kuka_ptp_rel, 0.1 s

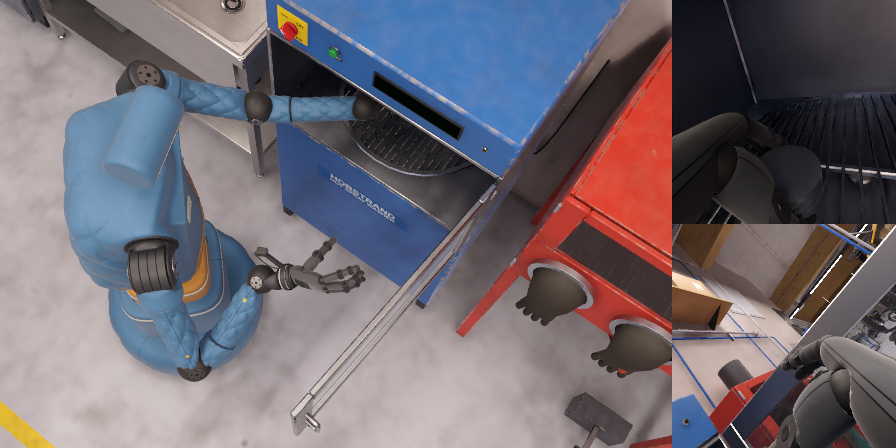R joints 10 33 -11 140 -42 -47 135, 513 -275 1146, 88 44 17, 35 -85 39, 96, tips 17 -12 122, 29 105 124, 6 106 125, -18 106 121. L joints 64 -1 -13 40 -39 -72 102, 772 313 871, 47 9 -88, -16 -97 -19, 92, tips 17 8 123, 28 -100 125, 6 -102 124, -18 -102 121. Torso joints 322. Camera 348 -823 2779, 9 36 -93, 99 -15 4

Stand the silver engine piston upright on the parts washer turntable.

R: PTP_REL {A1 2.05, A2 2.24, A3 0.54, A4 0.19, A5 4.33, A6 -1.49, A7 -1.57}
R: GRIP(92.2)
R: SET_thumb({thumb_x 0.1, thumb_y 2.8, thumb_z 0.2})
R: SET_index({index_x -0.6, index_y -3.0, index_z 0.2})
R: SET_ring({ring_x 0.1, ring_y -1.0, ring_z 0.0})
L: PTP_REL {A1 -2.19, A2 0.17, A3 0.05, A4 6.41, A5 0.05, A6 -3.33, A7 -2.60}
L: GRIP(93.4)
L: SET_index({index_x -0.5, index_y 1.0, index_z 0.3})
